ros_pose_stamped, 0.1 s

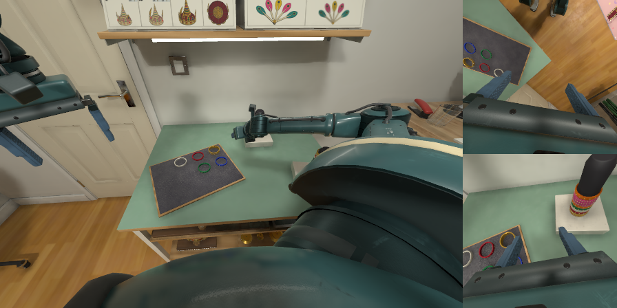R 523 -452 931, 69 -28 -67, -37 -93 0, 74. L 478 49 1150, 0 0 -100, 0 100 0, 110. Base. Head -38 43. Camera 94 -51 1351, 57 -45 -68, -62 -79 0
right_pose: {position: {x: 0.5232, y: -0.4516, z: 0.9308}, orientation: {x: 0.896, y: -0.174, z: 0.401, w: 0.077}}
right_gripper: {position: 0.0740}
left_pose: {position: {x: 0.4783, y: 0.0490, z: 1.1505}, orientation: {x: 0.000, y: 1.000, z: 0.000, w: 0.000}}
left_gripper: {position: 0.1100}
base: {forward: 0.0000, left: 0.0000, turn_left: 0.000}
head: {pan: -0.668, tilt: 0.751}

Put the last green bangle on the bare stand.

right_pose: {position: {x: 0.5301, y: -0.3973, z: 0.9139}, orientation: {x: 0.903, y: -0.130, z: 0.405, w: 0.058}}
